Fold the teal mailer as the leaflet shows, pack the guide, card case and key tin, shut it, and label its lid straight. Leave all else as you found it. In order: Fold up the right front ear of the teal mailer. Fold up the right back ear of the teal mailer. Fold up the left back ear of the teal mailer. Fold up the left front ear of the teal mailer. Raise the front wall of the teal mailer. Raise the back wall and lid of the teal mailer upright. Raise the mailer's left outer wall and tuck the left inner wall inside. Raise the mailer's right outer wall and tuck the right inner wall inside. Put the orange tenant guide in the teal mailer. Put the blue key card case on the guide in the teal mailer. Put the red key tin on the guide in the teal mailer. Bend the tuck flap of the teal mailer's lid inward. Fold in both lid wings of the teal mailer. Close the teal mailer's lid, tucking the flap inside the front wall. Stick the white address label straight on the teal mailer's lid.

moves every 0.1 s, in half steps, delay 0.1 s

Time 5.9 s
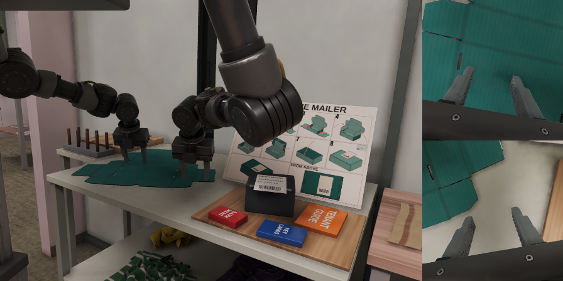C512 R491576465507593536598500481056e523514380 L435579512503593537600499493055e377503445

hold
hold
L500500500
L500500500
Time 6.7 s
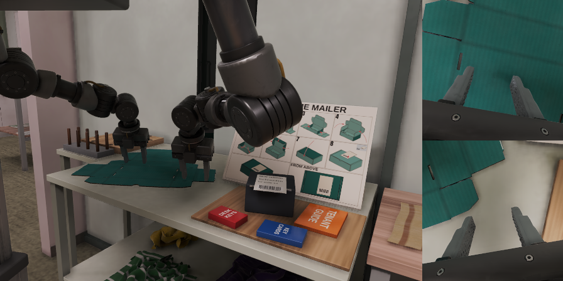C512 R491576465507593536598500481056e523514380 L435579512503593537600500493055e377503445

L500536500
L500542500
L502532502
L502518500
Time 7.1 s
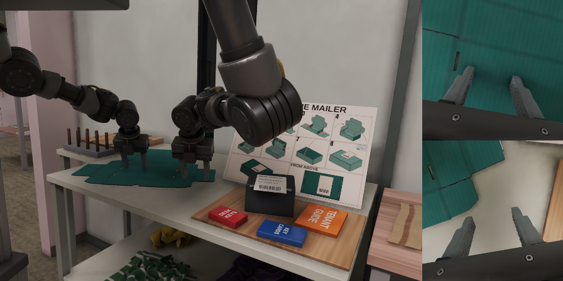C512 R491576465507593536598500481056e523514380 L435585513503593537600500493055e380502445

L498514498
L493514493498504500500
L489514484498508500500
L482514474498512502500
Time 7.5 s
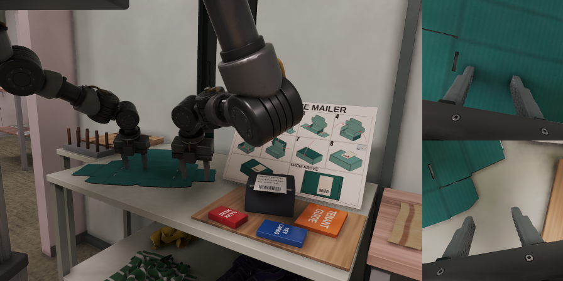C512 R491576465507593537598500481056e523514380 L435585513504592538600500492055e381502445

R500502500 L478514465498514502500
R498514502 L476514465496514501500
R497528506 L480514468496512499500
R499524506 L485514481
